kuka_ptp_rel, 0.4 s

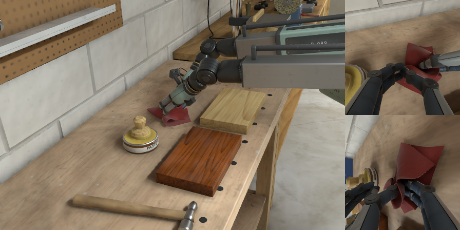R joints 43 80 114 43 -62 86, 600 -480 29, 67 20 -71, -54 -52 -66, 0, tips 0 -8 146, 12 3 147, -12 4 147. L joints -41 85 259 21 -44 54, 644 -426 61, 34 -62 -70, -91 -42 -7, 0, tips 0 4 145, 12 -5 146, -12 -5 146. Torso joints 664. Camera 969 613 615, -28 -84 -47, -94 34 -5

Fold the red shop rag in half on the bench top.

L: PTP_REL {A1 0.22, A2 -1.76, A3 1.9, A4 0.90, A5 1.56, A6 -1.26}
